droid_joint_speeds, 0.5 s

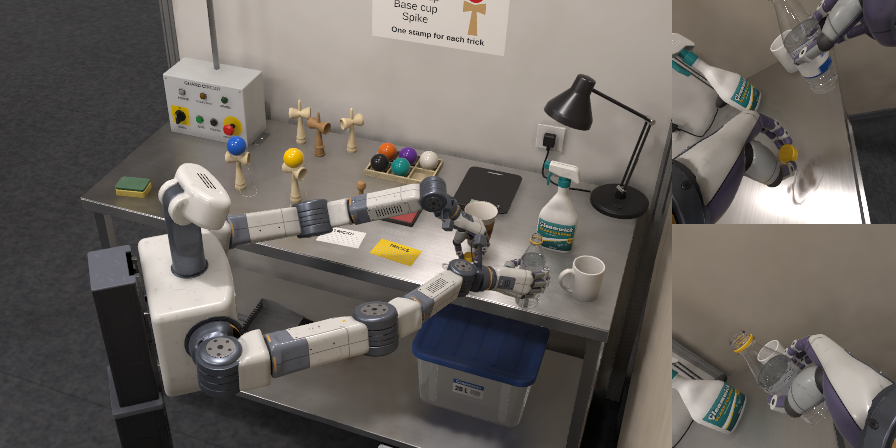R joints 88 -2 -107 34 -160 36 -10, 892 3 117, 76 58 -30, 60 -80 0, 53, tips 15 13 124, 21 81 125, 4 81 126, -13 81 121, -27 76 109. L joints 77 14 -48 46 46 -70 11, 793 158 64, 0 0 -100, -98 19 0, 24, tips 15 -27 124, 24 -65 125, 7 -66 125, -10 -42 56, -22 -42 51. Torso joints 639. Base. Camera -39 -1493 1504, 22 78 -59, 96 -28 -2

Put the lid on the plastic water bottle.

[0.11, 0.09, 0.03, 0.29, 0.04, 0.16, -0.02, 0.60, 0.000, 0.000, 0.000, 0.000, 0.000, 0.000, 0.000, 0.000, 0.000, 0.000, 0.000, 0.000, 0.000, 0.000, 0.000, 0.28, 0.09, -0.06, 0.42, -0.21, -0.69, 0.85, 0.91, 0.000, 0.002, 0.002, 0.000, 0.000, 0.000, 0.000, 0.000, 0.000, 0.000, 0.000, 0.000, 0.000, 0.000, 0.000, -0.003, 0.000, 0.000, 0.000]
